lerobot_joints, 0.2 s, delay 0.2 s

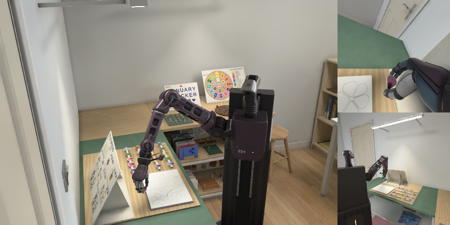R joints 161 47 147 103 13 8 123, 413 -472 911, -4 6 -100, 98 -19 -5, 35, tips 13 14 105, 20 62 105, 5 62 105, -8 34 53, -18 34 48. Torso joints 593. Base. Camera 1569 -23 1819, -89 -24 -39, -25 97 -3
{"j1.pos": 160.7, "j2.pos": 47.0, "j3.pos": 146.8, "j4.pos": 102.7, "j5.pos": 13.1, "j6.pos": 8.4, "j7.pos": 123.1, "grip.pos": 44, "thumb_x.pos": 12.6, "thumb_y.pos": 14.2, "thumb_z.pos": 104.8, "index_x.pos": 20.0, "index_y.pos": 61.7, "index_z.pos": 105.1, "middle_x.pos": 5.4, "middle_y.pos": 62.2, "middle_z.pos": 105.0, "ring_x.pos": -8.4, "ring_y.pos": 33.8, "ring_z.pos": 53.0, "little_x.pos": -18.1, "little_y.pos": 33.6, "little_z.pos": 47.6, "t1.pos": 592.7, "forward.pos": 0.0, "left.pos": 0.0, "turn_left.pos": 0.0}

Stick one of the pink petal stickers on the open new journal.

{"j1.pos": 151.5, "j2.pos": 44.2, "j3.pos": 147.0, "j4.pos": 101.2, "j5.pos": 41.1, "j6.pos": 26.8, "j7.pos": 73.0, "grip.pos": 25, "thumb_x.pos": 12.7, "thumb_y.pos": 17.4, "thumb_z.pos": 104.6, "index_x.pos": 19.7, "index_y.pos": 59.5, "index_z.pos": 104.8, "middle_x.pos": 5.4, "middle_y.pos": 60.7, "middle_z.pos": 104.3, "ring_x.pos": -8.5, "ring_y.pos": 33.3, "ring_z.pos": 53.7, "little_x.pos": -17.9, "little_y.pos": 33.7, "little_z.pos": 47.6, "t1.pos": 591.7, "forward.pos": 0.0, "left.pos": 0.1, "turn_left.pos": 0.0}
